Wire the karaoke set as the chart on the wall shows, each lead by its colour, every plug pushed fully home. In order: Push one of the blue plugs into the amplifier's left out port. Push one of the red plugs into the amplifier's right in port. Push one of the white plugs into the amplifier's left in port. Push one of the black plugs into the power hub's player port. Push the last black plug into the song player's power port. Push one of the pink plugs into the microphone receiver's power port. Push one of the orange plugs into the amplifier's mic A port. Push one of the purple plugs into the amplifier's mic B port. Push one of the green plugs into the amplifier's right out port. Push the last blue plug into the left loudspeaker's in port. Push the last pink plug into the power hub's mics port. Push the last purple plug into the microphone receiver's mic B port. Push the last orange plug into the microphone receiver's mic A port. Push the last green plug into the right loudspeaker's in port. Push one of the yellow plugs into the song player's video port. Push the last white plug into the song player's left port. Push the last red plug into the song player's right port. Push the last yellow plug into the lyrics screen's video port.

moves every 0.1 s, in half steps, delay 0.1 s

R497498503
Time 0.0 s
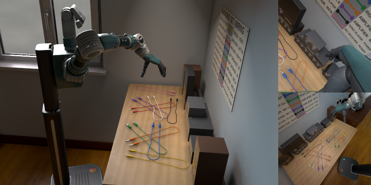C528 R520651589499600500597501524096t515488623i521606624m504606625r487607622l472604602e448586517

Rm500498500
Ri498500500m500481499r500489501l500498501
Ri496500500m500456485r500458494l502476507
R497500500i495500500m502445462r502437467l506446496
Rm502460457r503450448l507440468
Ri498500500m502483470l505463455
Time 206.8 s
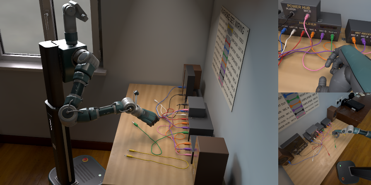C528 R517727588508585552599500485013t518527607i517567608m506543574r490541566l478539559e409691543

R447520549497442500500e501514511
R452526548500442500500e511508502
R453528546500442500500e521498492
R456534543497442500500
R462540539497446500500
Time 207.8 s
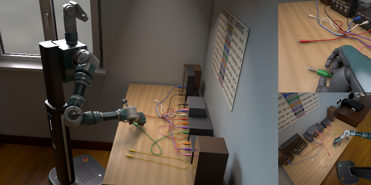C528 R496742604470586541581500559013t518527607i517567608m506543574r490541566l478539559e415693543

hold
hold
hold
R502502504
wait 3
R504512504499498499500
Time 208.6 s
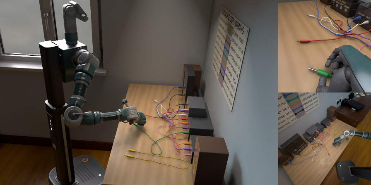C528 R496743605471586541581500558013t518527607i517567608m506543574r490541566l478539559e416693543

R510526507
R507532507
R503528506
R500524503
R499520501
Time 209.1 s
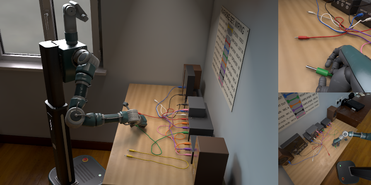C528 R498749605471587540581500559013t518527607i517567608m506543574r490541566l478539559e418696545

R499512501
hold
Rt499500500
Rm501501500
Rt499502500i500497500
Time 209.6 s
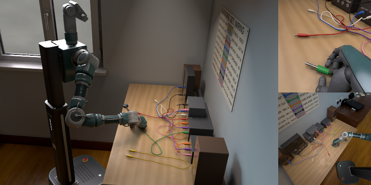C528 R498750605471587540581500559013t518527606i517567607m506543574r490541566l478539559e418696545

R499500501t499505500i500495500
R499498501
Ri501495500
R500498503i501495500m499500500
Rt500501500i500495500
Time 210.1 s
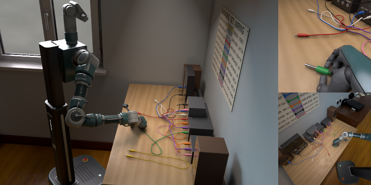C528 R498750605471587540581500559005t517532606i518561608m507544574r490541566l478539559e418696545

Ri499500500
Rt501506497i501494496m500500499r500500498l501500499
Rt502514492i503487491m500500497r500500497l501500497
Rt503519489i504482488
R499496501m500500497r500500497l501500497
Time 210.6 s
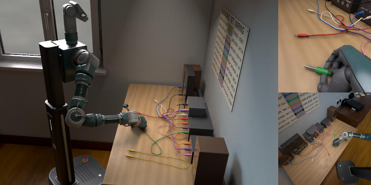C528 R498750605471587540581500559002t518534605i519558606m506544572r490540564l479539557e418696545

R499488501t502519490i503481489m500500497r500500497
R503470494500504500500i504481489m500500497l501501498
R507440477500516500500t502519489i504481488m500500497r500500497l500500498
R512418457501532501500m500500497l500500498
R518422438500544500500e451494507
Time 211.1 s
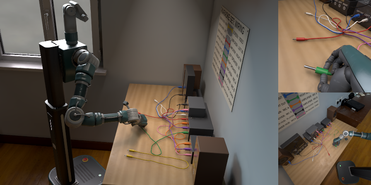C528 R499741602474587542585500553002t517534606i518558608m506544567r490540560l479540554e414692542

R522438425500552500500m500500497r500501497l500501498e449510521
R526454421500554500500e457518526
R528464415501554501500e471526533
R531472412501554501500t503519488m500501498r500501499l500501499e482526529
R532478411500554500500
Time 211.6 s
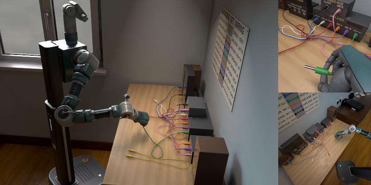C528 R507727582496586550600500509002t517534606i518558608m506544564r490541557l478541551e403697549

R533484409499554499500
R535486408500554500500r499501499l500501500
R536490406500554500500
R539494406499554501500
R539498406497554500500
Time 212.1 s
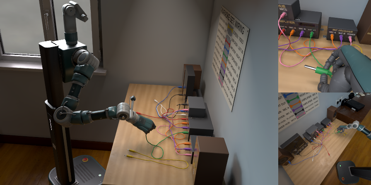C528 R517723557520586547592500461002t518534606i518558608m506545562r490542556l478542551e405699551

R540502407497552500500
R540506407499554499500
R545510408500554500500
R546512410499554501500
R546516410499554501500
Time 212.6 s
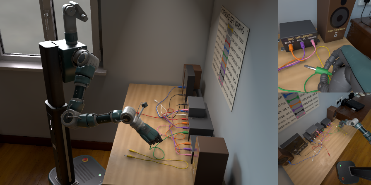C528 R529725531539586533563501422002t518534606i518558608m506545562r489542556l478542551e418705554

R549520412497554500500
R551526417497554500500
R554532419497554500500
R557538422499554501500
R563548430499554501500e614486517
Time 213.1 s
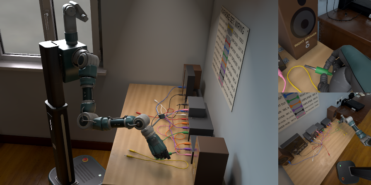C528 R542732507549586510520501402002t518534606i518558608m506545562r489542556l478542551e441709558

R564552444499546501500e611476514
R553548465497528500500
R536536484
R517518496
hold
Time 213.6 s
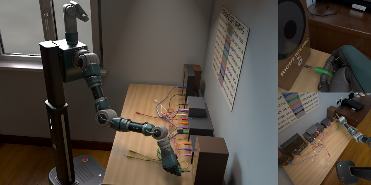C528 R556744496550587497493501400002t518534606i518558608m506545562r489542556l478542551e458705561

hold
hold
hold
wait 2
R503494497
R507490493
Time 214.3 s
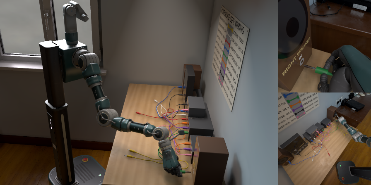C528 R556744496550587496493500400002t518534606i518558608m506545562r489542556l478542551e459704561

R508492494
R507496498
R507498501
R507498501
R507498501
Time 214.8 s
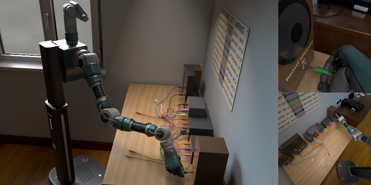C528 R559743494550587497493500400002t518534606i518558608m506545562r489542556l478542551e462702560

R506498503
R503498503
R500498503
hold
hold
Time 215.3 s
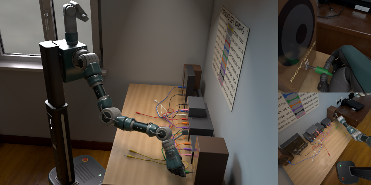C528 R560743494550587496493500400002t518535606i518558608m506545562r489542556l478542551e463702560

hold
hold
R497496503
hold
hold
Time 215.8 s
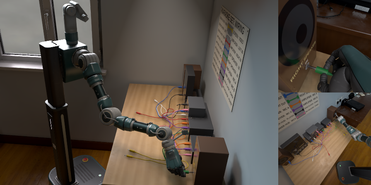C528 R560742494550587496493500400002t518535606i518558608m506545562r489542556l478542551e462702561

hold
R503498503
R509496502
R514494502
R514494502
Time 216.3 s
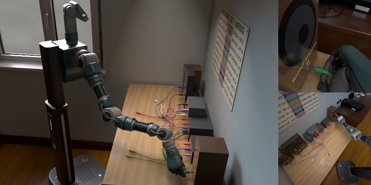C528 R561742494550587496493500400002t518535606i518558608m506545562r489542556l478542551e464701561

R517494502
R514496502
R510496504
R512496505
R513496506
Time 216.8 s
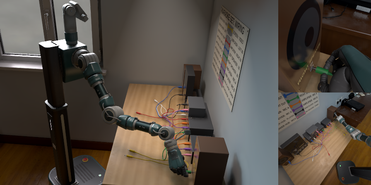C528 R563742494550587496492500400002t517535606i518558608m506545562r489542556l478542551e467700561

R515494508
R519494506500500497500t502518489i504480486r500501500
R521494503498500496500
R526494501498498493500
R521494503498498490500
